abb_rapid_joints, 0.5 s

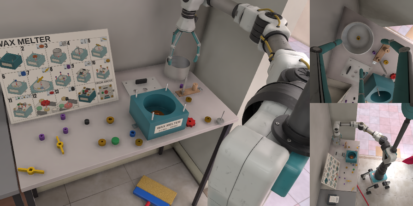R joints 92 62 -89 48 -90 89 11, 605 -580 118, 0 1 -100, -91 42 1, 140, tips 0 -76 200, 67 38 200, -66 38 200. Torso joints 315. Base. Camera 0 390 753, 45 -63 -64, -74 -66 13
MoveAbsJ [92.1,61.9,-88.9,48.4,-90.2,89.3,11.3], vmax, fine, tool0;
g_MoveTo 140.4;
Set_thumb [0.0,-76.4,199.5];
Set_index [66.5,38.4,199.6];
Set_middle [-66.4,38.1,199.6];
Set_torso [315.0];
Set_base [0.0,0.0,0.0];

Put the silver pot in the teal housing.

MoveAbsJ [90.0,57.3,-88.7,35.8,-89.9,87.1,0.3], vmax, fine, tool0;
g_MoveTo 140.5;
Set_thumb [0.0,-76.6,199.5];
Set_index [66.2,38.8,199.5];
Set_middle [-67.0,38.4,199.5];
Set_base [0.1,0.0,0.0];
